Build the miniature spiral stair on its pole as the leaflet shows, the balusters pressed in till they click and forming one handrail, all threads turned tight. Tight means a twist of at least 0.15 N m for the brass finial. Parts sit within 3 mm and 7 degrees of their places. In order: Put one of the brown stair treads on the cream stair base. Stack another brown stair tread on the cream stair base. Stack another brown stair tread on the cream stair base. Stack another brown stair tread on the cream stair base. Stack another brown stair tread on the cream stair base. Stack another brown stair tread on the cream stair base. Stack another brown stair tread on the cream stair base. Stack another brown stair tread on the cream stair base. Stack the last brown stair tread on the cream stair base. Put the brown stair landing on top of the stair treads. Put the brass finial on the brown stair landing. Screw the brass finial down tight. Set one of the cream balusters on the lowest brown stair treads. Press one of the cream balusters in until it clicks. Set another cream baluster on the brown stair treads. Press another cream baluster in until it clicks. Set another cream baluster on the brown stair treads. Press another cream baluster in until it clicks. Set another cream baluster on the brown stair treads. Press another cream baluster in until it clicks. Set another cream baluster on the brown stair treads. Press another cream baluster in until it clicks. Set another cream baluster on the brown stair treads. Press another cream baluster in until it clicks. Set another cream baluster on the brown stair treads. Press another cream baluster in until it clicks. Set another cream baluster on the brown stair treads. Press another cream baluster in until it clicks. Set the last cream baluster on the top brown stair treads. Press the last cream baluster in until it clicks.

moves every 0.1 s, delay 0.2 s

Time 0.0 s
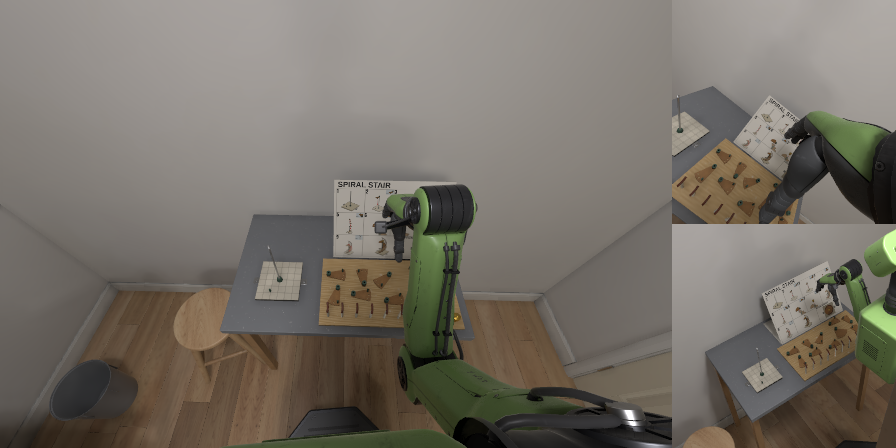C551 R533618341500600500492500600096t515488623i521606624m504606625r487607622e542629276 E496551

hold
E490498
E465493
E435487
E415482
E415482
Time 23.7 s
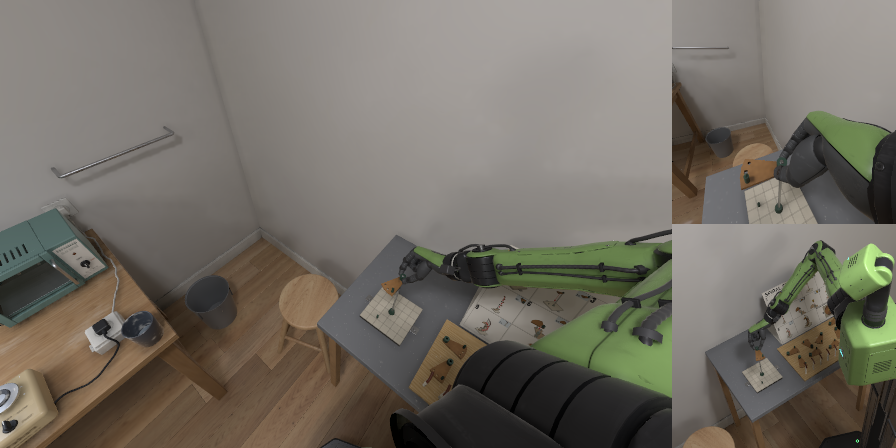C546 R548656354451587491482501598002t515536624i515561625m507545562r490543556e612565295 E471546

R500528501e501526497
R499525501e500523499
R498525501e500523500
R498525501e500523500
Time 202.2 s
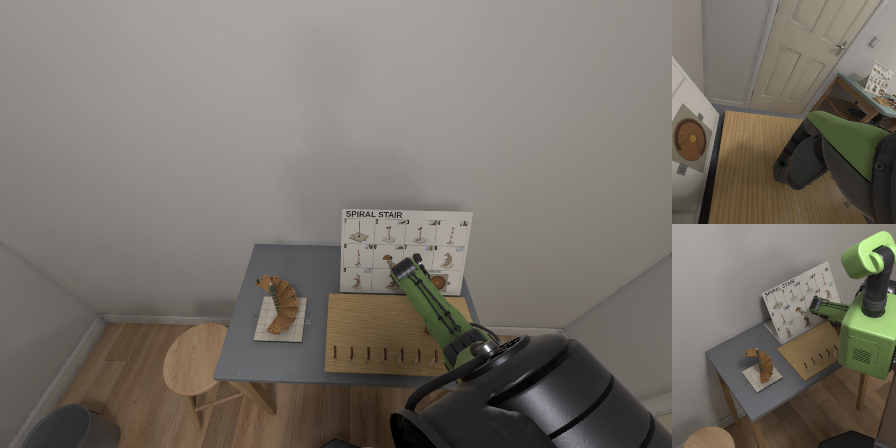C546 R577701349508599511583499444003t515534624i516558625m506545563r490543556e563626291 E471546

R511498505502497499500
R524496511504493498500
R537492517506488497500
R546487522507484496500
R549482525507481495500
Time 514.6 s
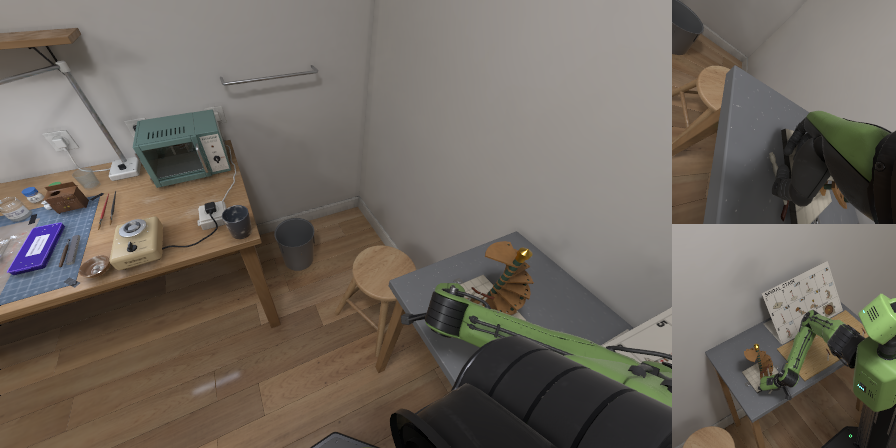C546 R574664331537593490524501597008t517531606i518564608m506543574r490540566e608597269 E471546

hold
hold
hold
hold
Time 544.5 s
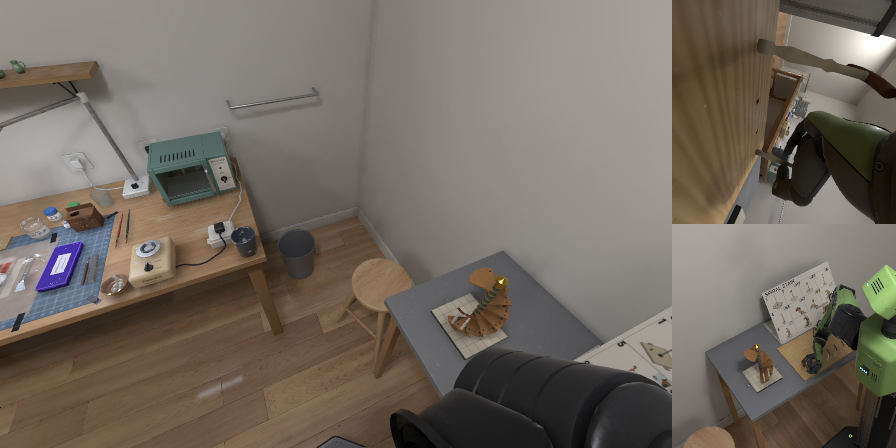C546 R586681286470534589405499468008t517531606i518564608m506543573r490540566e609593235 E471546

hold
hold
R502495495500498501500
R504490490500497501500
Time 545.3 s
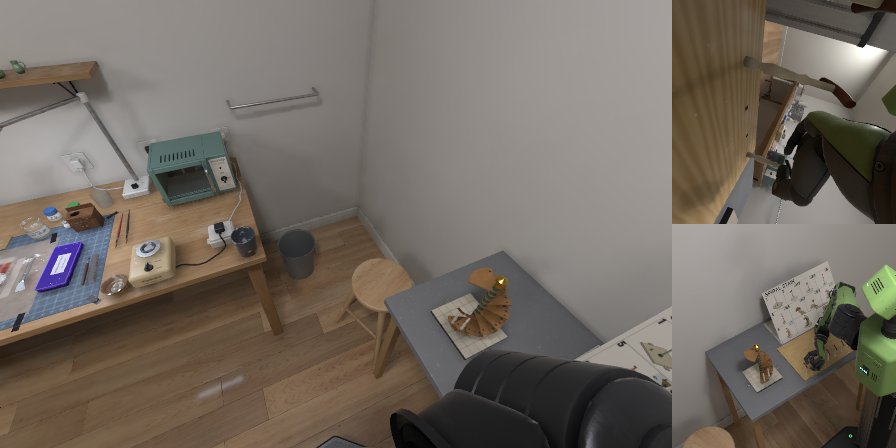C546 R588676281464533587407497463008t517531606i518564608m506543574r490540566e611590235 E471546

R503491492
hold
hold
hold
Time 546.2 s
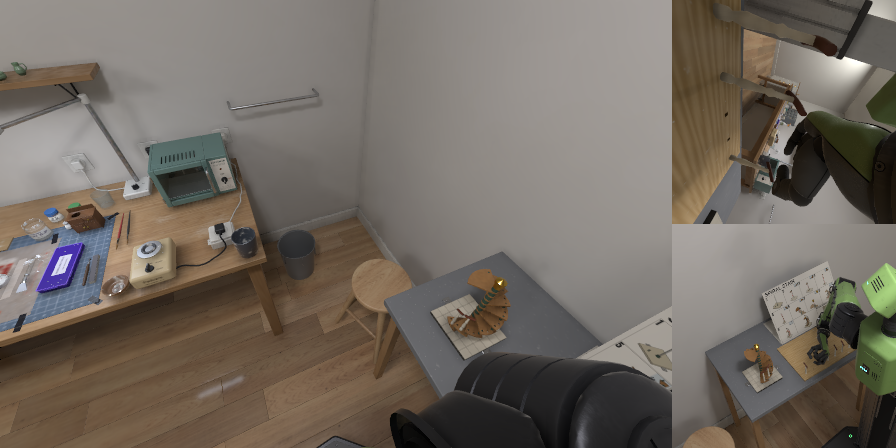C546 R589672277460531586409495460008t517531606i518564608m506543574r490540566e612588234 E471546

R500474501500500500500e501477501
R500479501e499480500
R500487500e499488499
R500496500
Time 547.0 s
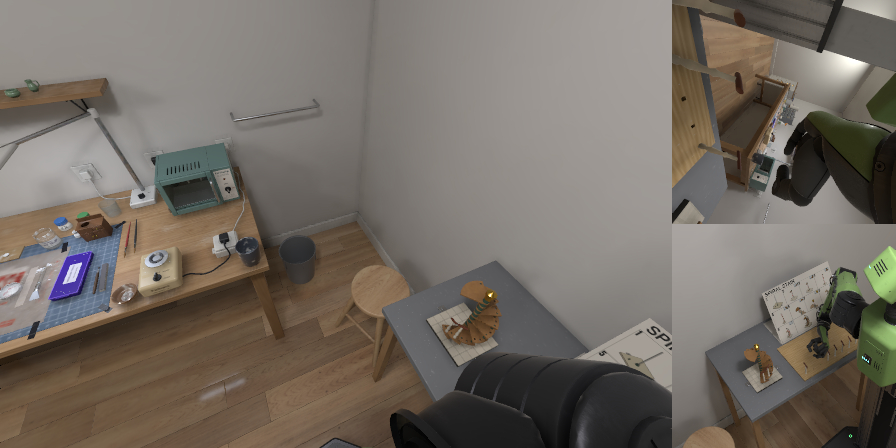C546 R589672277460532586409495460008t517531606i518564608m506543574r490540566e612587234 E471546

Rt500499501i499501502
Rt501493509i498509510
Rt501478517i497525517
Rt499465516i498533513
Rt499469509i500528506
Rt498479501i500515500
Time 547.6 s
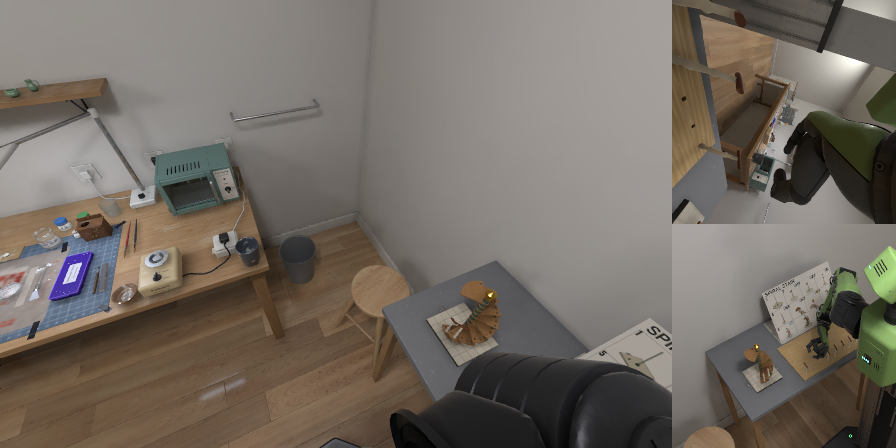C546 R589672277460531586409495460030t518517620i515582623m506543574r490540566e612587235 E471546

Rt498490498i500508499
hold
hold
hold
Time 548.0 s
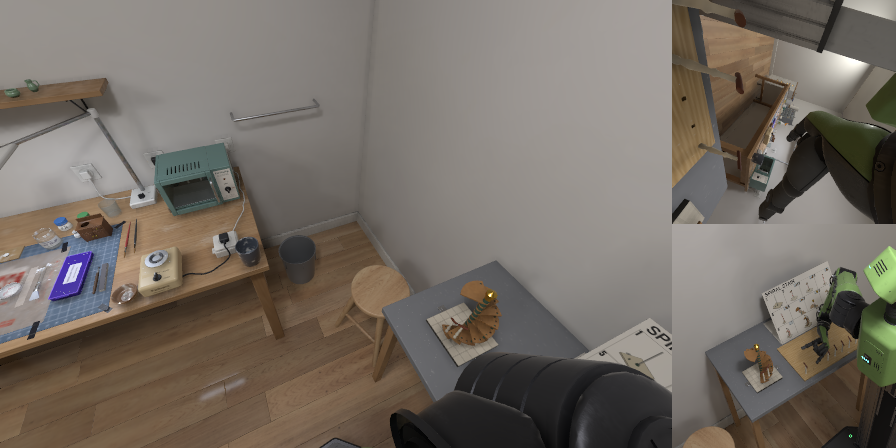C546 R589672277460531586409495460069t516490624i515604624m506543574r490540566e612587235 E471546

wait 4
B500500498
B500500488
B500500472
R500500498 B500500454
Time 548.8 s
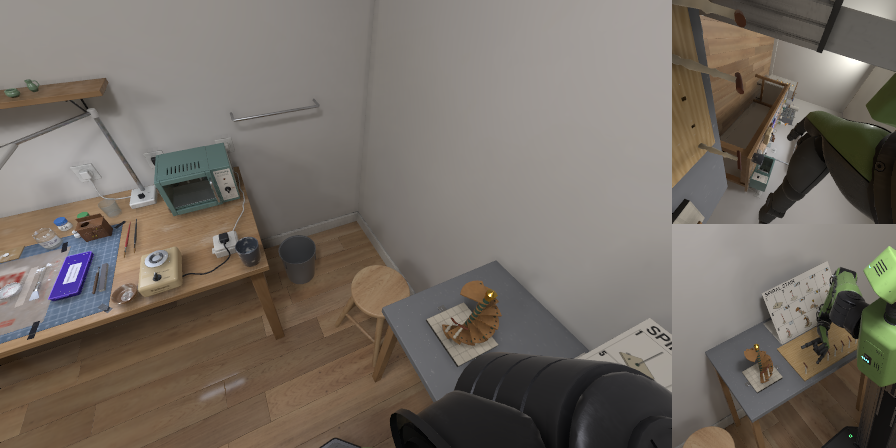C546 R589672277460532586409495460071t515488623i515605624m506543574r490540566e612587234 E471546

B500500441
B500500434
B500500433
R500500500 B500500437
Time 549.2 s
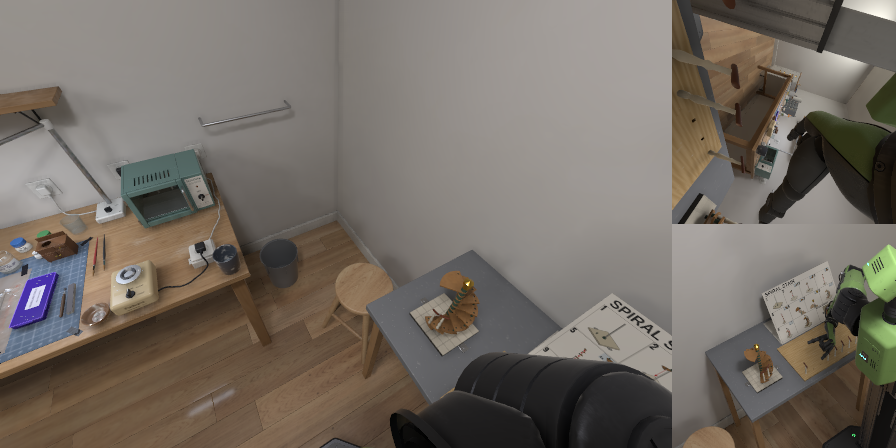C546 R589672277460532586409495460071t515488623i515605624m506543574r490540566e612587232 E471546

B500500445
B500500459
B500500476
R499500501
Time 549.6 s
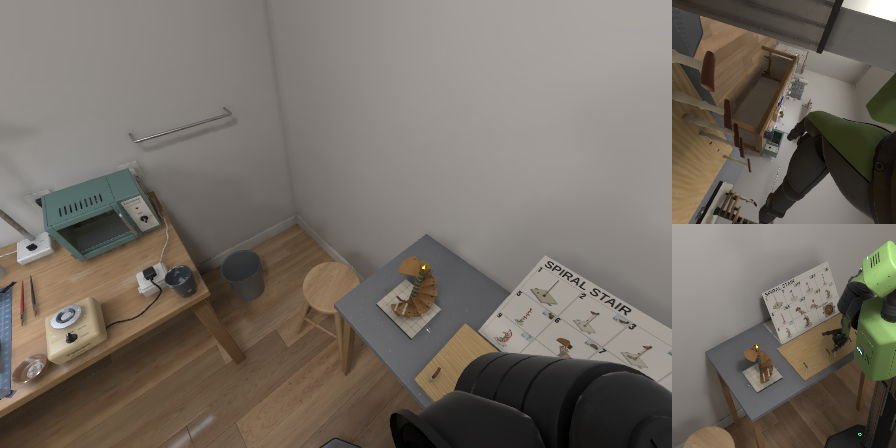C546 R589672277461531586409495460071t515488623i515605624m506543574r490540566e612587233 E471546

R498500502
hold
hold
hold
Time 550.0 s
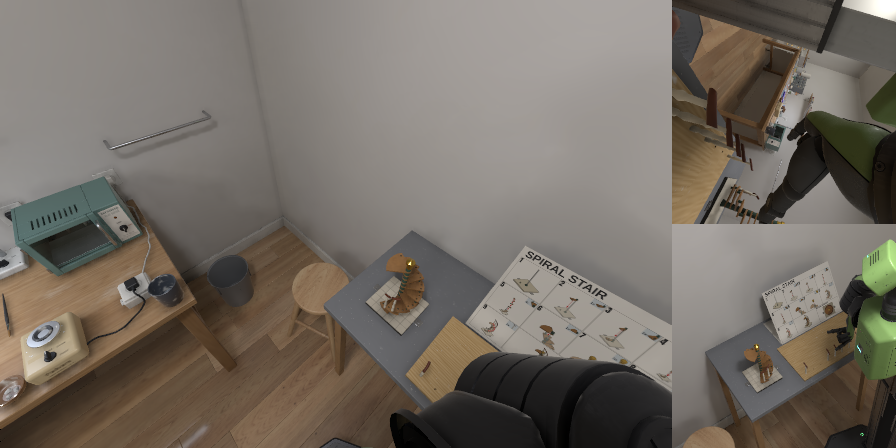C546 R589672277460531586409495460071t515488623i515605624m506543574r490540566e612587234 E471546

hold
R498503505495501501500t500511502i500488502
R495506510488502502500t500516502i500482502
R492509516481503503500t500515501
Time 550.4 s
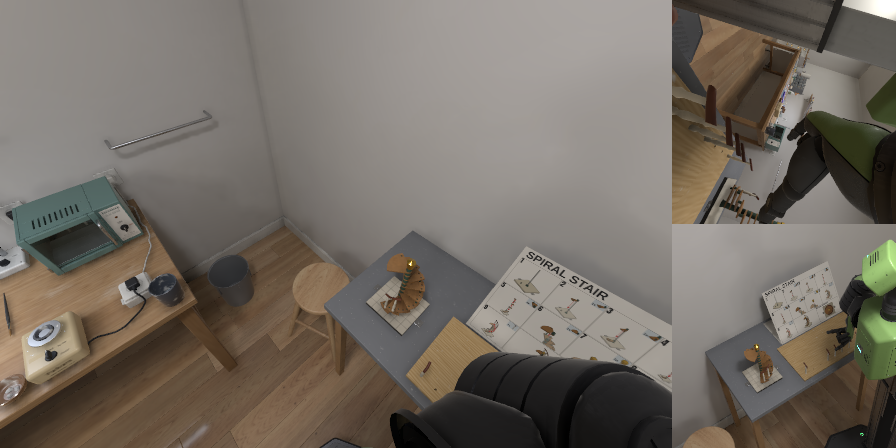C546 R589672277460532586409495460071t515488623i515605624m506543574r490540566e612587235 E471546

R491511519477504504500t500510500i500489500
R490511520475505504500t500508500i500490500
R489510520474506504500t500511500i500489500
R488508519474507503500t500510500i500489500
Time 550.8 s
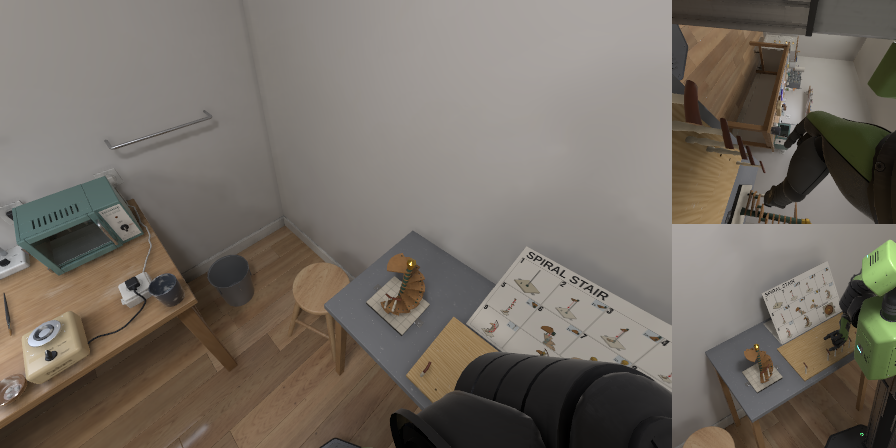C546 R586677284462553576407480468044t515506625i515586626m506543574r490540566e614586241 E471546

R488507518474508503500t500509500i500488500
R488506517474509503500t500508500i500487500
R487504517475510503500t500509500i501488500
R486503517476511502500t500511499i500493499
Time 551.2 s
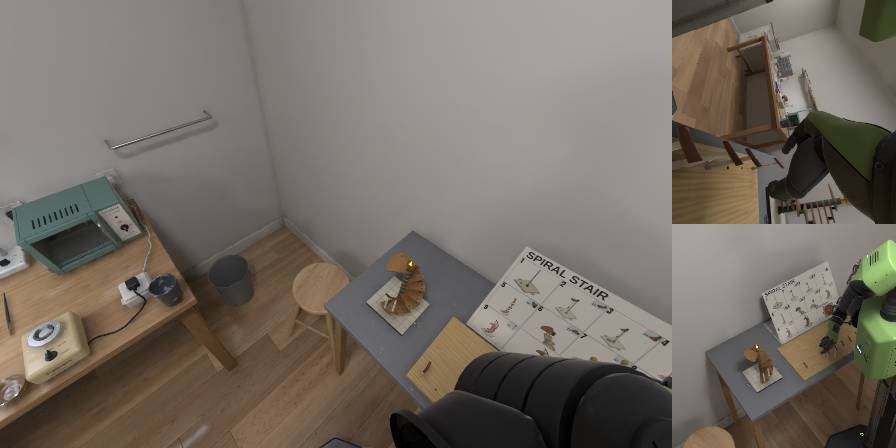C546 R581682291466577554406467488026t515517625i515572626m506543574r490540566e616583248 E471546

R486501516476512502500t500509499
R485500515476513502500t500504499i500494499m500500499r500500499
R485499515477514501500t500501500i500499500m500501500r500500501
R484497515477514501500t500503500r500500501
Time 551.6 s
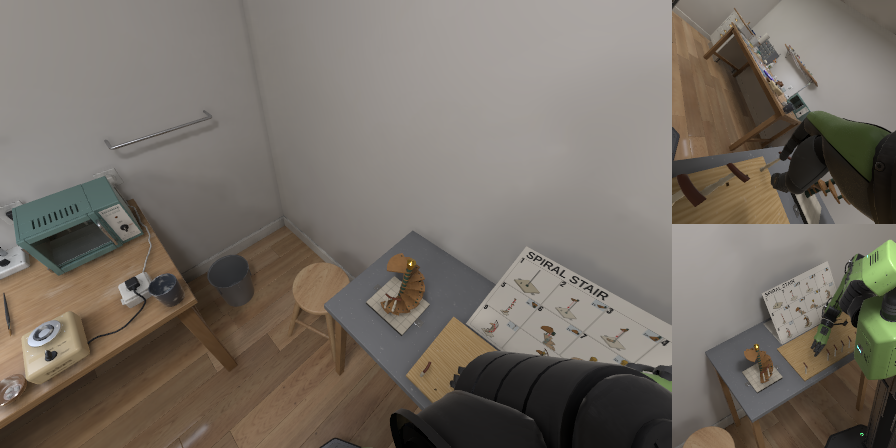C546 R575683297471591529408465516010t515528624i515562625m506543574r490540566e618581256 E471546

R484496514478515501500m500500501r500500501
R483495513479516501500t500501500i500498500
R483494513480517501500t500505499i501493499m500499498r500500497
R484494513481517501500t500501500i500499500m500500499r500500499
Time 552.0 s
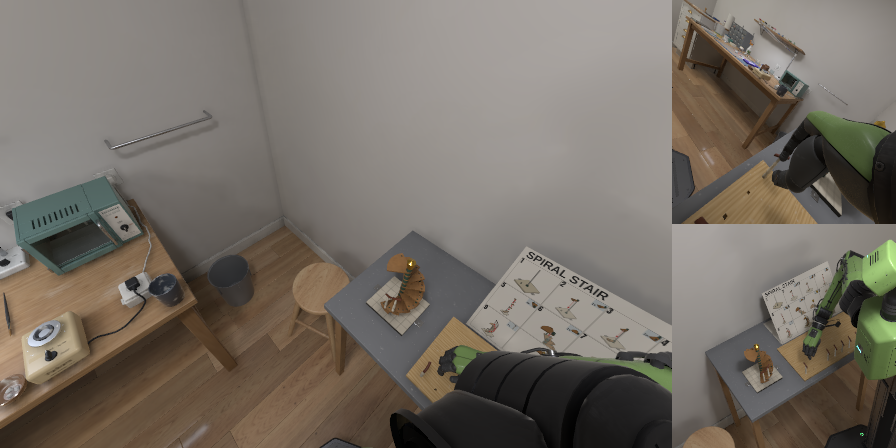C546 R569682302473596504415475546007t515531624i516561625m506544574r490540567e618578264 E471546

R486494511483516501500t500506499i500497499m500500498r500500498
R489495508488513500500t499499501i499505501m500500501r500500501
R492496505492509500500
R496498503t500498501
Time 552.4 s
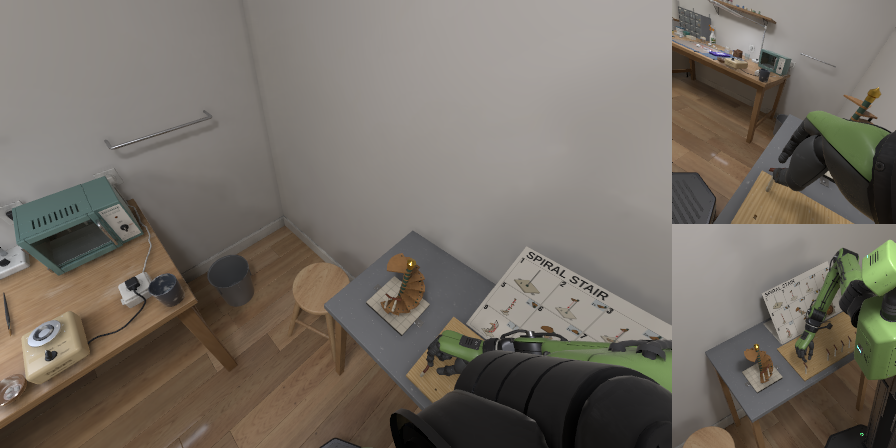C546 R562679306471594485429490569001t515534624i516557624m506544573r490540565e618575271 E471546

R498499501499501500500
hold
hold
hold
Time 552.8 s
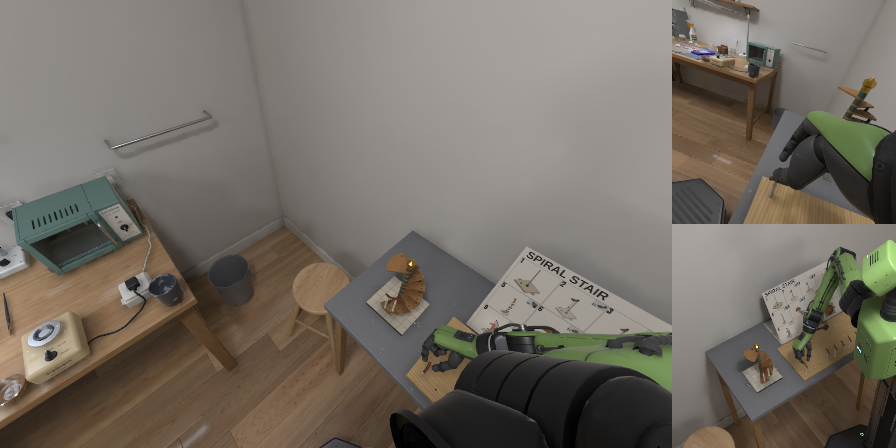C546 R561679307470594481433493574005t515532625i515561625m506543574r490540566e618575272 E471546

hold
R501500499500500501500
R502500499
R501500499
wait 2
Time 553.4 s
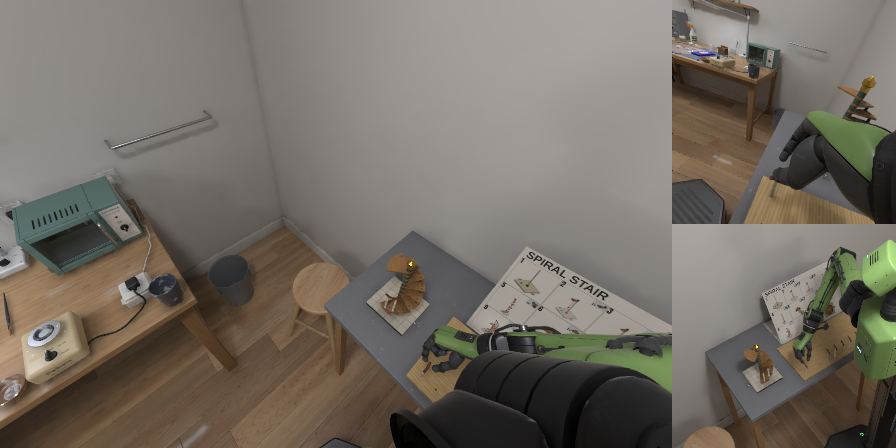C546 R561679307470593481433493574005t515533625i515561625m506543574r490540566e618575271 E471546

hold
R500500500
R500505500e500505500
R500513500e500513500
R500521500e500520499
R500523500e500523500
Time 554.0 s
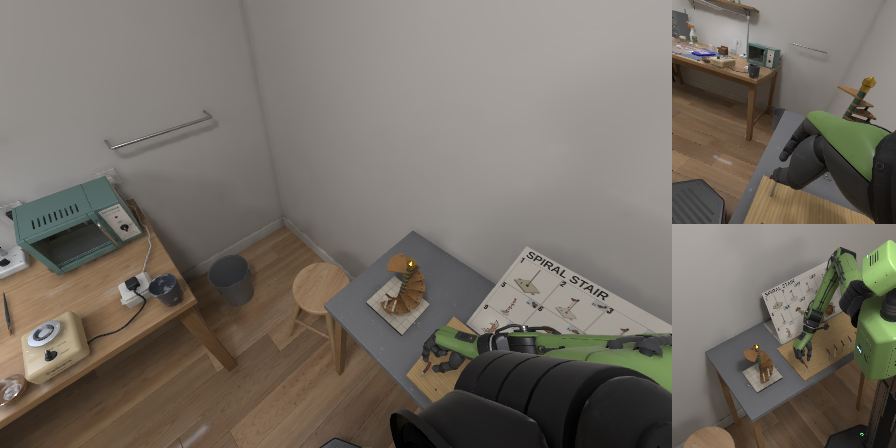C546 R561679307470593481433493574005t515533625i515561625m506543574r490540566e618576271 E471546

R499520500e500520501
R499511500e500511501
hold
hold
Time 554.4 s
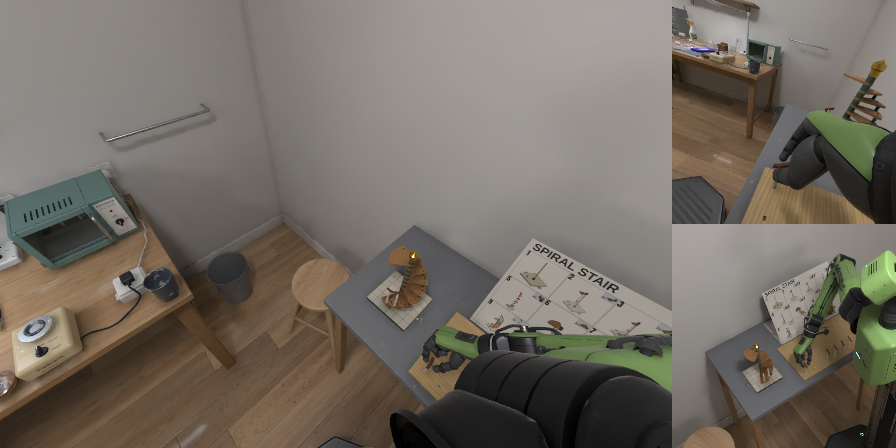C546 R561679307470593481433493574005t515533625i515561625m506543574r490540566e618575271 E471546

hold
hold
Rt500502500i500499500
Rt500506500i501495500
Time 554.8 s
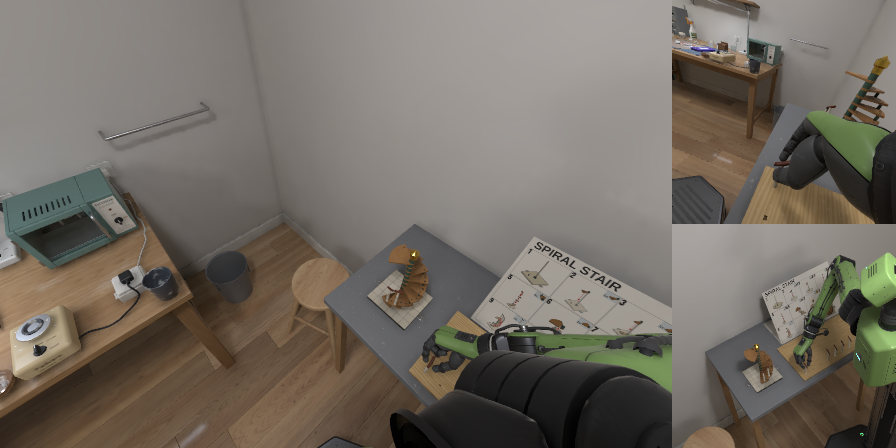C546 R561679307470593481433493574005t515533625i515561625m506543574r490540566e618575271 E471546

Rt500506500
Rt500506500i501495500
Rt500506500i501495500
Rt500504499i500496499
Rt501506497i501493497m500500497r500500497
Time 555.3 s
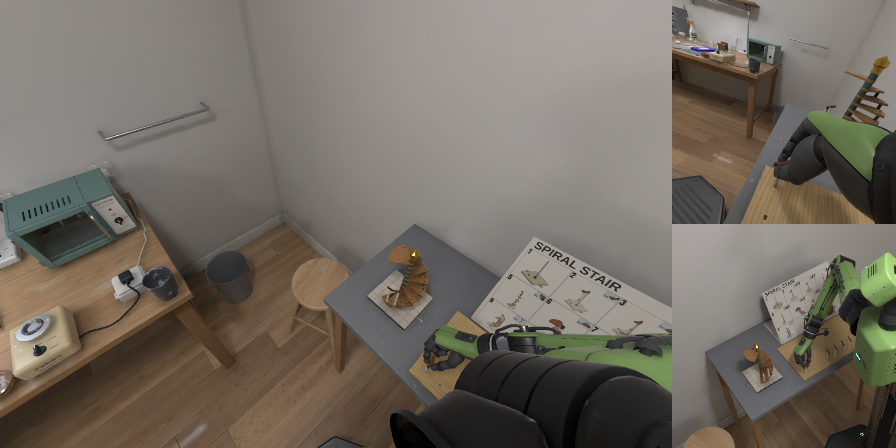C546 R561679307470593481433493574000t515538625i516557626m506543574r490540566e618575271 E471546

hold
Rt500509497i501491497m500500497r500500497
Rt500509498m500500497r500500497
Rm500500497
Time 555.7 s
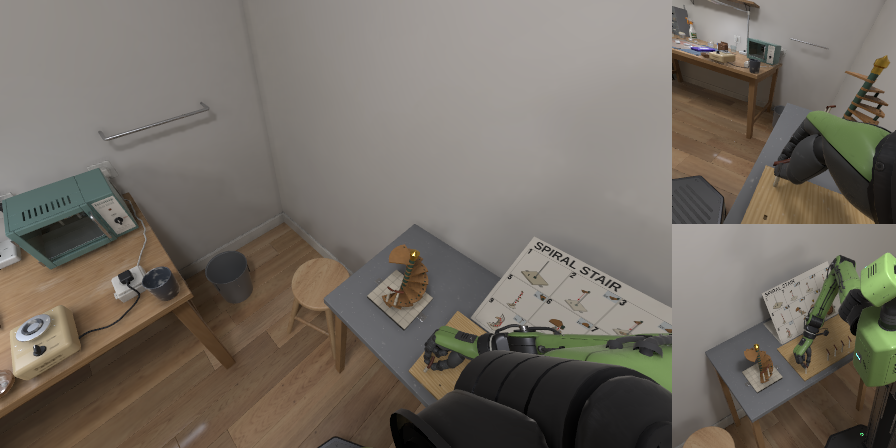C546 R561679307470593481433493574000t515539624i516555625m506544571r490540563e618575271 E471546

Rm500500497r500500497
R500497500t501509497m500500497r500501498
R500491500i502491497m500500497r500501498e500491500
R500483500m500500497e500483501
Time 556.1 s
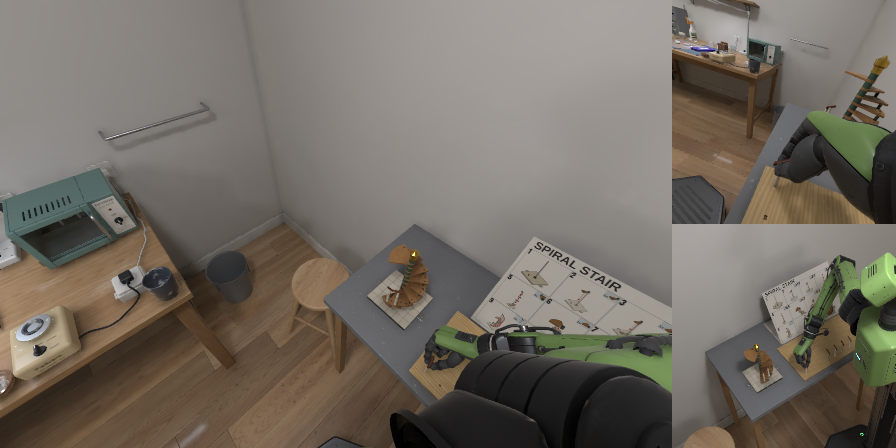C546 R561679307470593481433493574000t515540625i516556626m506544568r490541559e618575271 E471546

R500475500m500501498r500501498e500477503
R500471500e500474506
R500471499e500474505
R500473499e500476502
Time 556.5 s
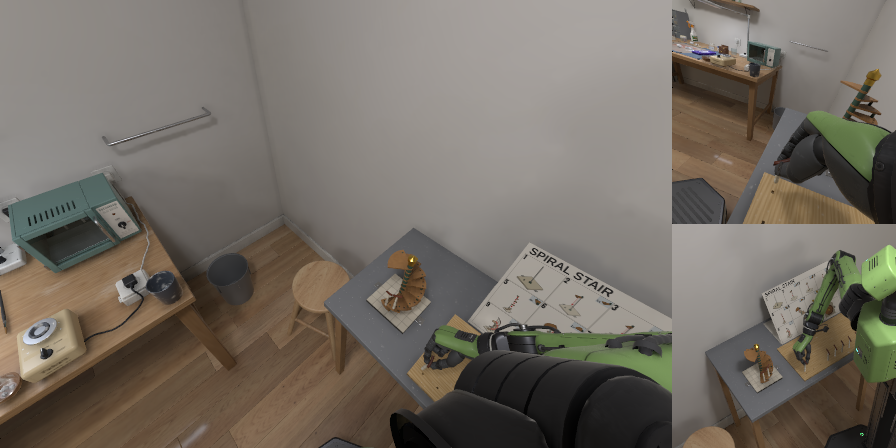C546 R561678307469593480432493573000t515540624i517556626m506544565r490542557e618574272 E471546

R501475499e500478499
R501481499e500482494
R501490499e500490495
hold
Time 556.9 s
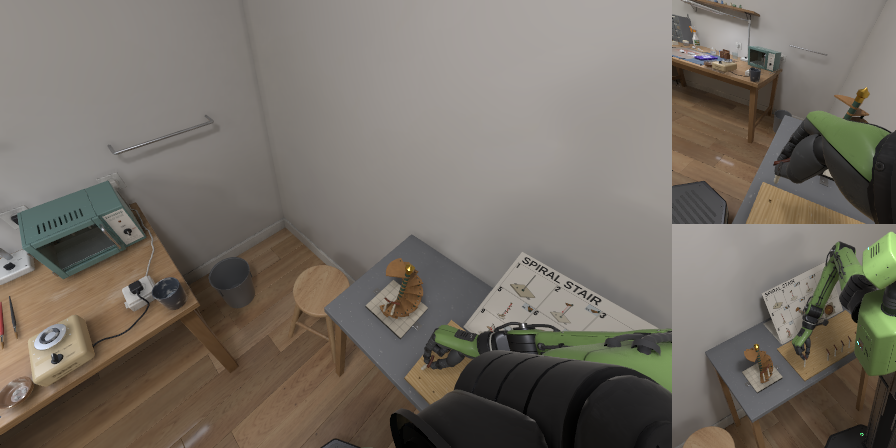C546 R561679307470593481433493574000t515540624i517556626m506545565r490542557e618575272 E471546

hold
hold
hold
R496499507498505499500
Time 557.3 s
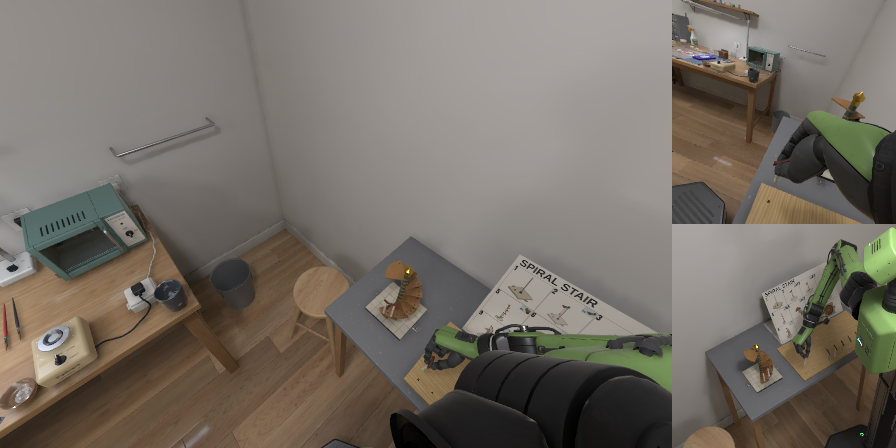C546 R561679307470593481433493574000t515540624i517556626m506545565r490542557e618575271 E471546

R493499516497511497500
R490497527496517496500
R489495534495522496500
R489492537496525496500
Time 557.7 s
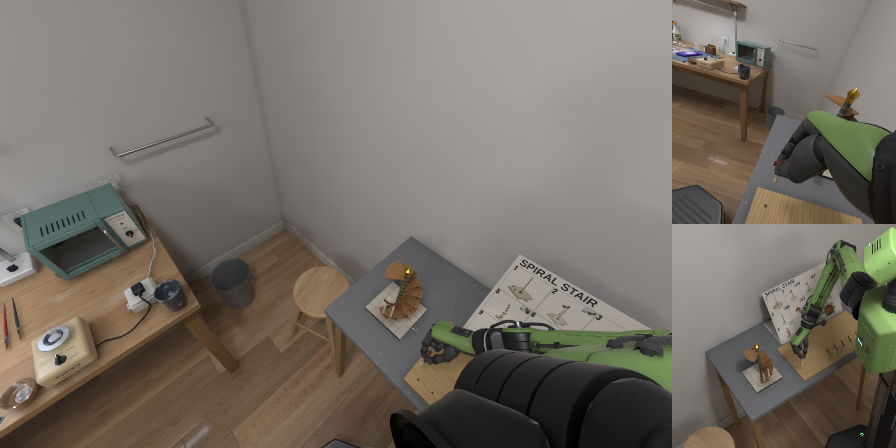C546 R559678313470594482444498583000t515540624i517556626m506545565r490542557e618575273 E471546

R491489536497525497500
R492486534498526498500
R493484533500526499500
R494481532501526500500
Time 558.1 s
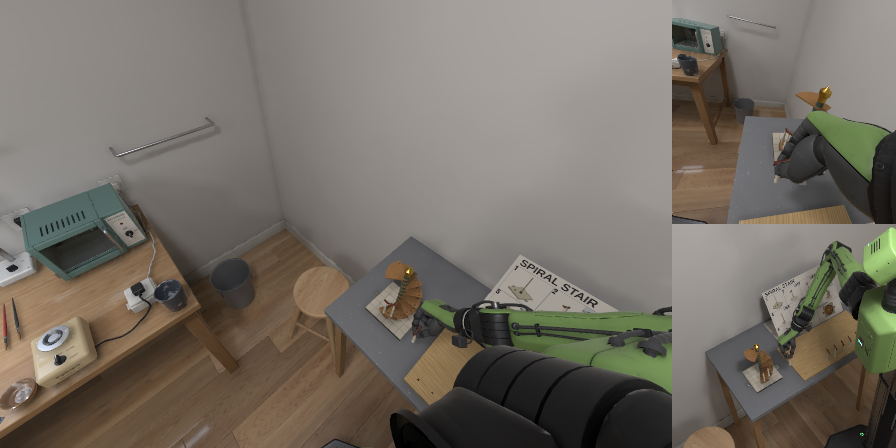C546 R554673330468594489482505598000t515540624i517556626m506545565r490542557e616576278 E471546

R496479530502525501500t502508498
R498479526503524502500
R499480522503522502500e498502506
R500484516503517502500
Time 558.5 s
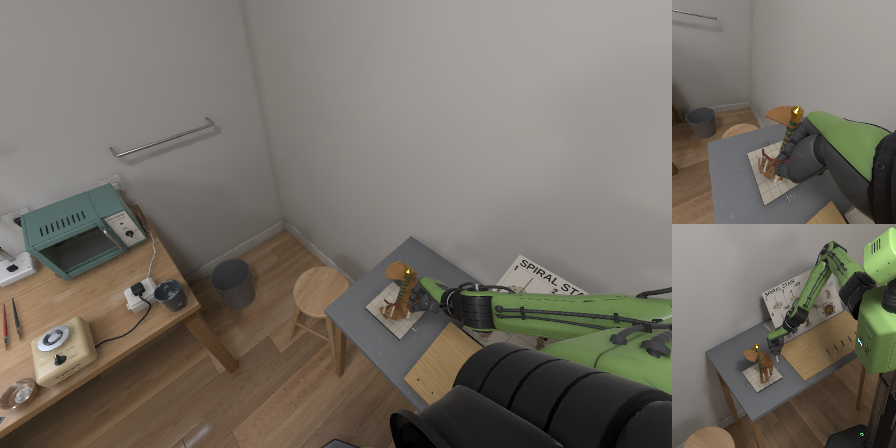C546 R553666342465594502514503599000t516540625i517555626m506545565r490542557e615576282 E471546

R499489511503511501500
R499494506
hold
R500500500500500500500
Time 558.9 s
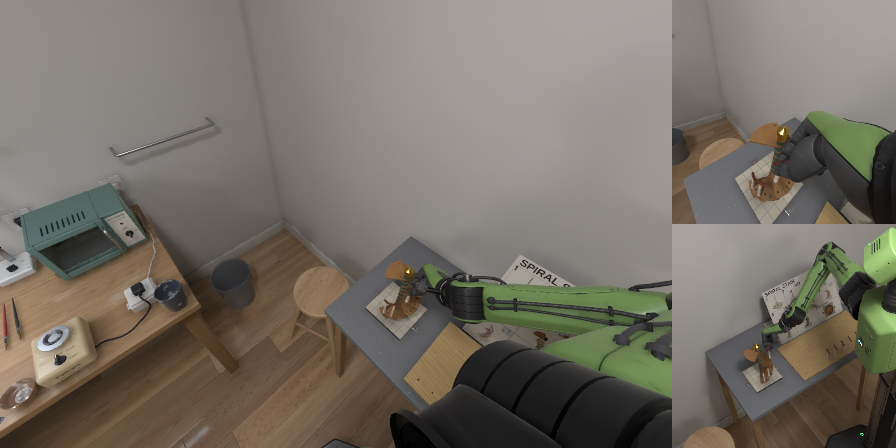C546 R553660347465593511532500595000t516540625i517555626m506545565r490542557e614576284 E471546

hold
hold
R500505500e500504501
R500513500e500513501
R500521500e500523497
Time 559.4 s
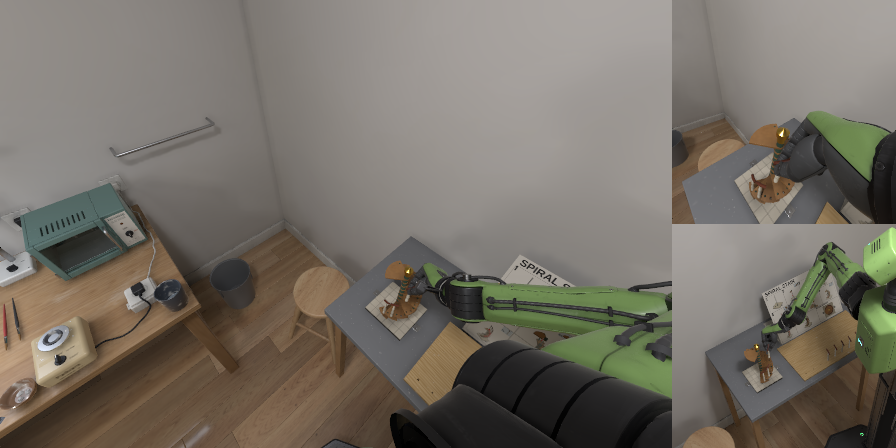C546 R553660347465593511532500595000t516540625i517555626m506545565r490542557e614576284 E471546

R499524500e500528495
R499523500e500524499
R499517500e500513506
R500508500e500504506
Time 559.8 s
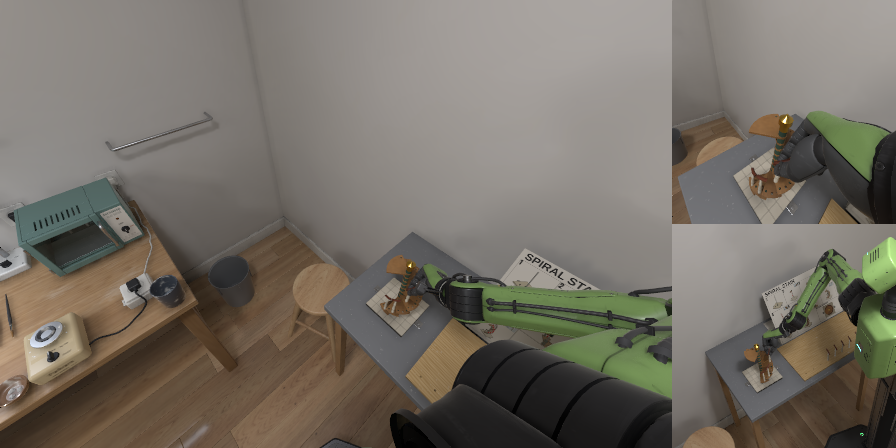C546 R553661347465593512532500595000t516540625i517555626m506545565r490542557e614578283 E471546

Re500500502
hold
hold
R500500500
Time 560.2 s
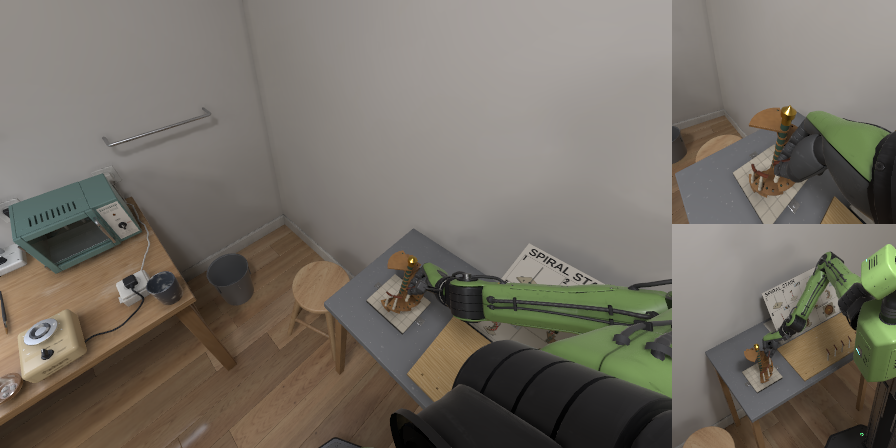C546 R553660347465593511532500595000t516540625i517555626m506545565r490542557e614576284 E471546

hold
R500502500500498500500
R500503500499496500500
R500503499499496500500
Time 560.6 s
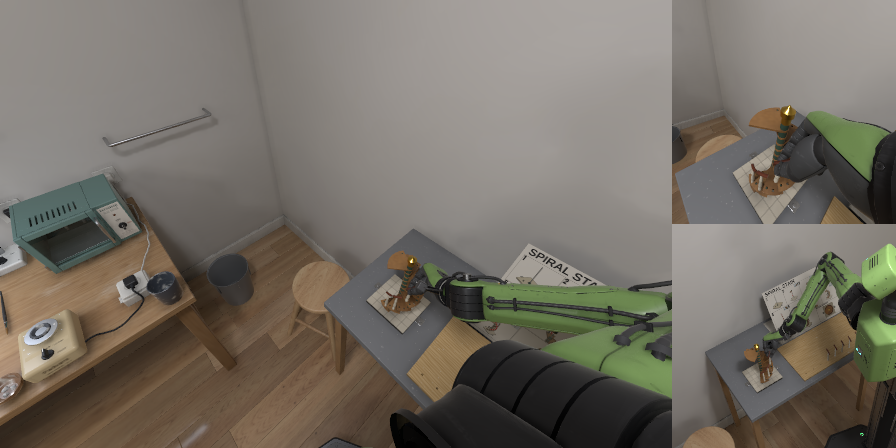C546 R553661347465593511531500595000t516540625i517555626m506545565r490542557e614576284 E471546

R499503499500497500500
hold
R500500500
hold
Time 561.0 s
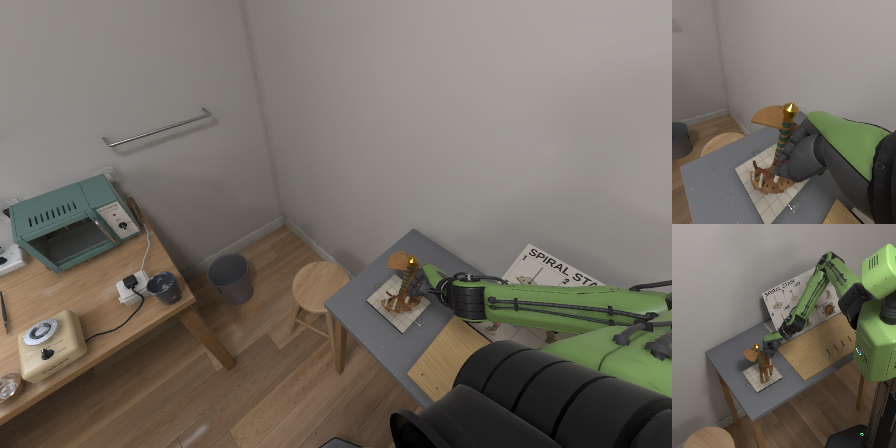C546 R553662347464593509526501596000t516540625i517555626m506545565r490542557e614576283 E471546

hold
R500501500
R500505500e500502502
R500512500e500509503
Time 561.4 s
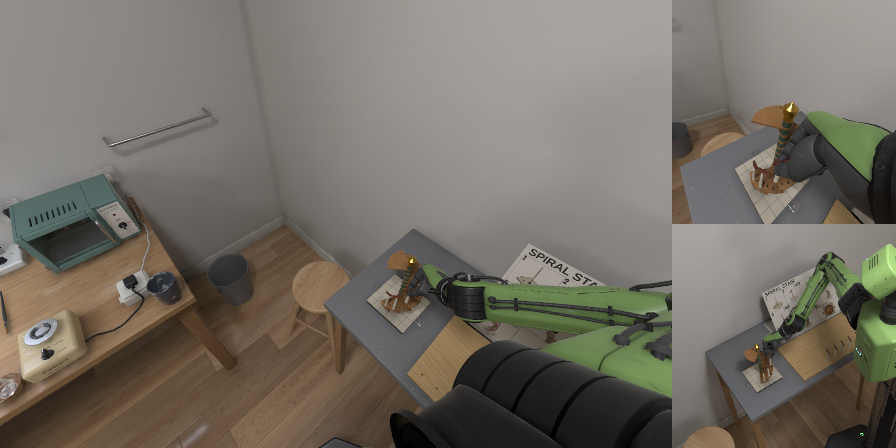C546 R553662347464593509526501596000t516540625i517555626m506545565r490542557e614576283 E471546

R499518500e500516503
R499518500e500517501
R500512500e500511501
R500504500
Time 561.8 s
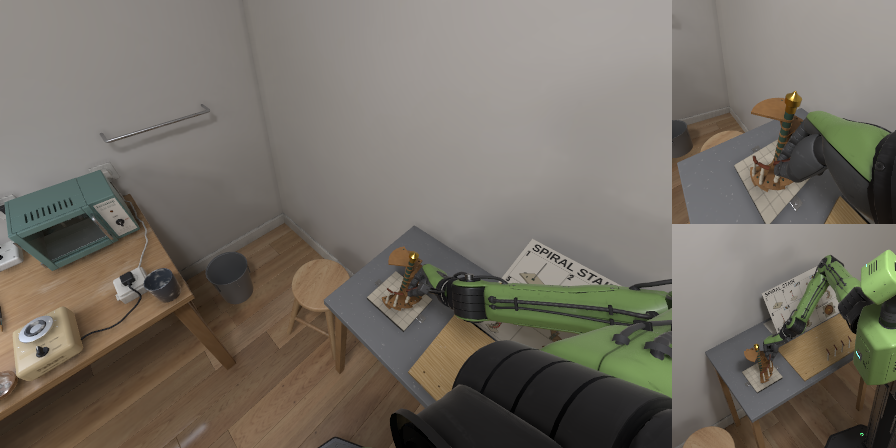C546 R553662347464593509526501596000t516540625i517555626m506545565r490542557e614575284 E471546

hold
hold
hold
R500501500
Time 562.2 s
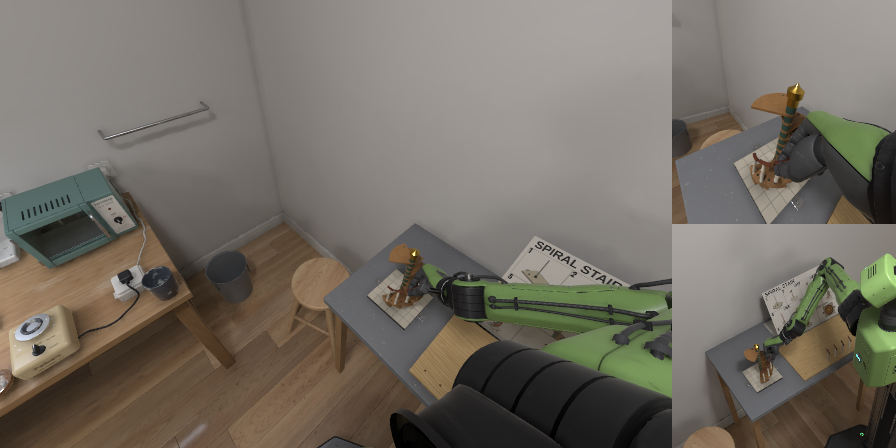C546 R553662347464593509526501596000t516540625i517555626m506545565r490542557e614576284 E471546

hold
hold
R500500499
Rt503509497
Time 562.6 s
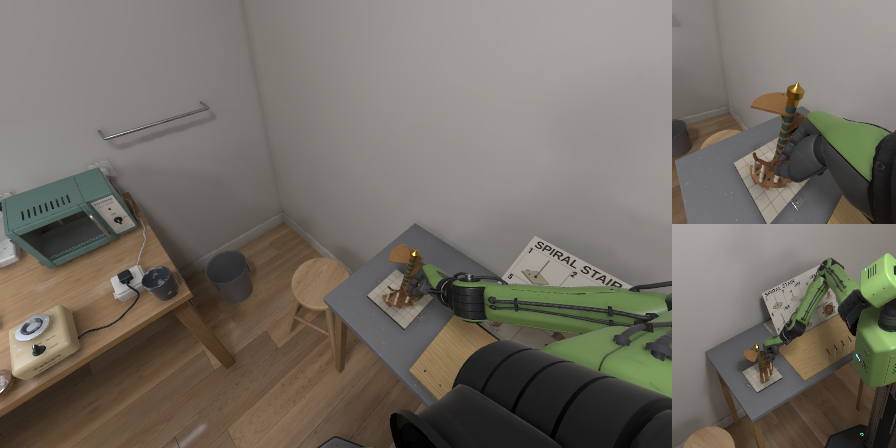C546 R553662347464593509526501596000t516540625i517555626m506545565r490542557e614576284 E471546

hold
hold
hold
hold
hold
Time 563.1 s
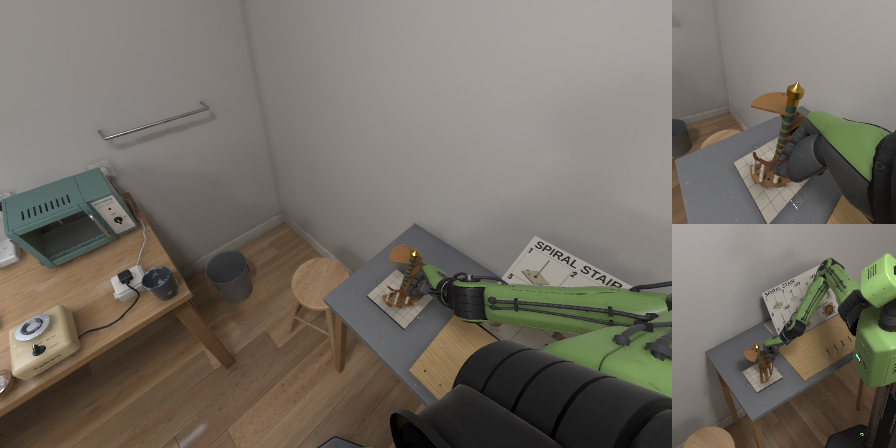C546 R553662347464593509526501596000t517540625i517555626m506545565r490542557e614576284 E471546

hold
R501501501500498500500t501508497
R501501501500497500500
hold
R500500500
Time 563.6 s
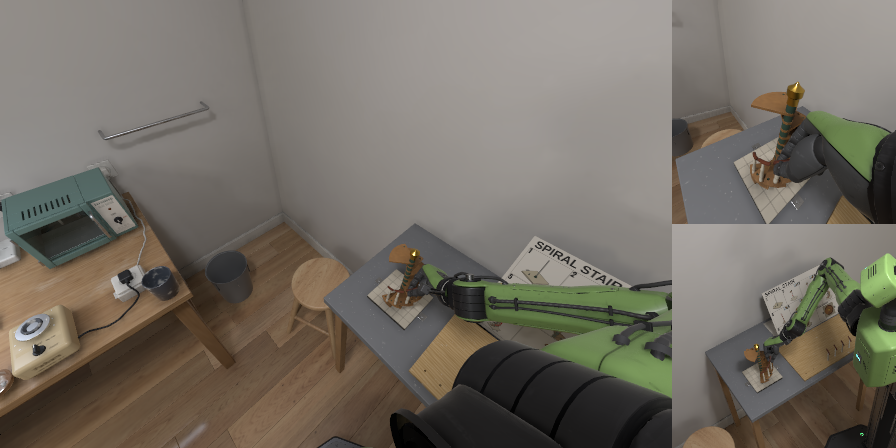C546 R553662347464593508524501597000t517540625i517555626m506545565r490542557e614575284 E471546

hold
hold
hold
R499499500
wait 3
R500501500
R500503500e500501502
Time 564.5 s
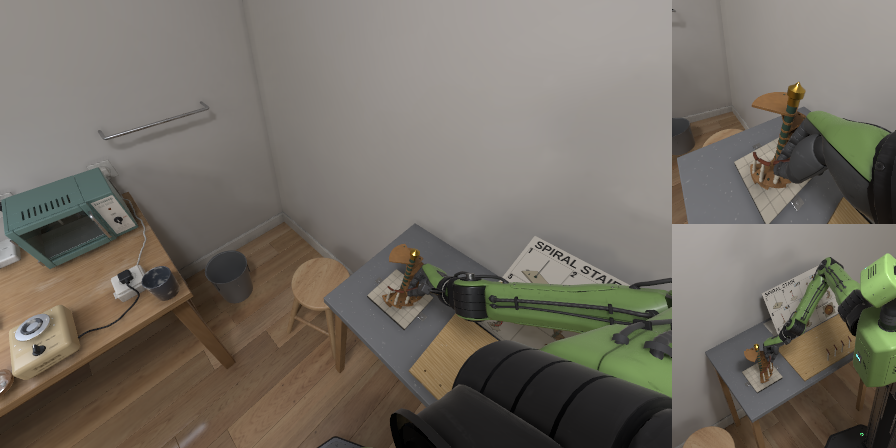C546 R553662347464593508524501597000t517540625i517555626m506545565r490542557e614575284 E471546

R500505500t500509497e500502503
Re500502502
hold
Rt500507498i500492498
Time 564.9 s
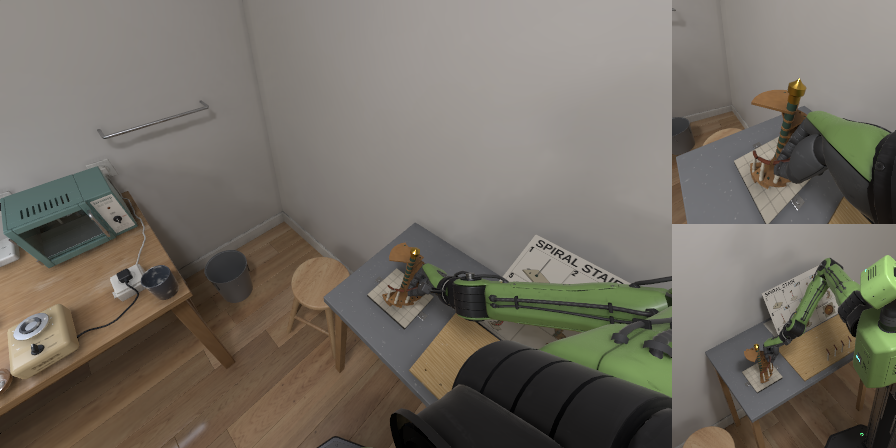C546 R553662347464593508524501597000t516540624i517555626m506545565r490542557e614575285 E471546

hold
hold
Rt501506498i501494498r500500501
Rt500502499i500498499r500500501
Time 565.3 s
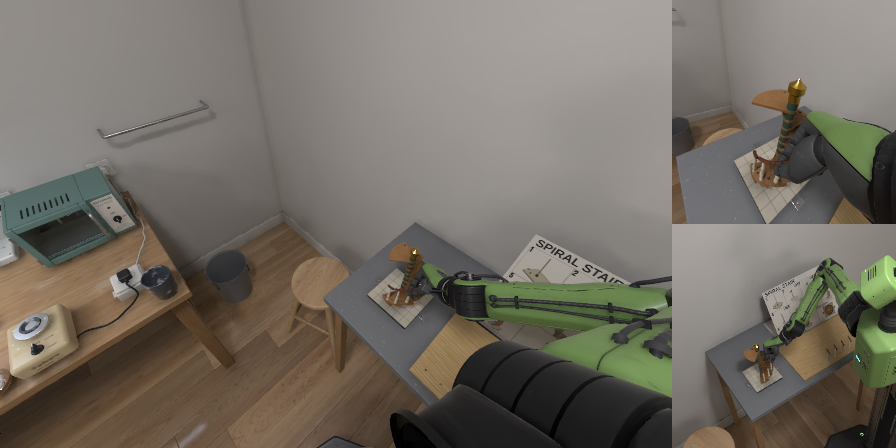C546 R553662347464593508524501597000t516539625i516555626m506545565r490542558e614575285 E471546

Rt500499500i500501500r500500499
Rt500498500i500503500r500500499
Rt500497500i499504500
Rt500496500i499505500
Rt500493500i499507500m500499503r500499504
Rm500499505r500499505
